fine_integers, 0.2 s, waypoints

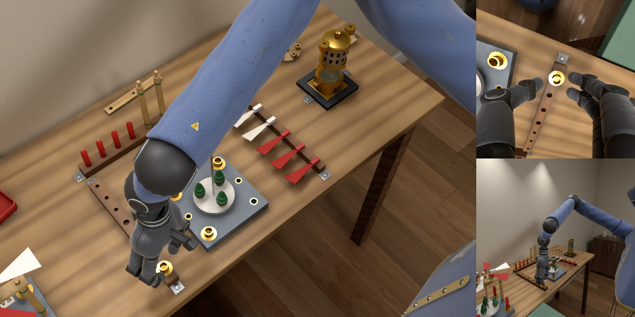R 597 254 916, -1 4 -100, -12 99 4, 40, tips 0 -32 177, 15 31 178, -15 31 178. Base. Camera 193 506 1972, 35 -42 -84, -76 -64 0
59693,25399,91618,1834,-31294,-557,4034,0,-3226,17657,1517,3055,17778,-1517,3062,17780,0,0,0

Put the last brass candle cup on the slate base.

59811,25351,91318,1850,-31299,-564,3302,0,-2776,17657,1517,2655,17778,-1517,2662,17780,2,-5,0
